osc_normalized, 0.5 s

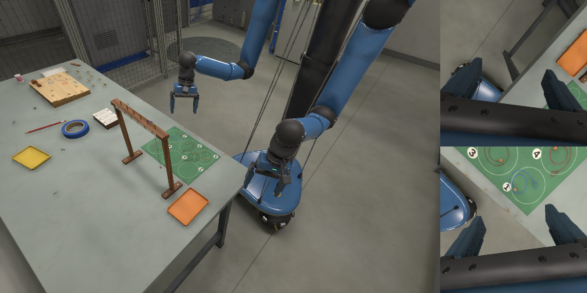R 496 -272 128, 20 7 -98, 88 -45 15, 94. L 561 252 158, 22 -2 -98, 62 -77 15, 94. Camera 975 448 771, -50 -49 -71, -74 67 7

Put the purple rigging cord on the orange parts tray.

[0.000, 0.000, -0.257, 0.000, 0.000, 0.000, -1.00, 0.000, 0.000, -0.259, 0.000, 0.000, 0.000, -1.00]
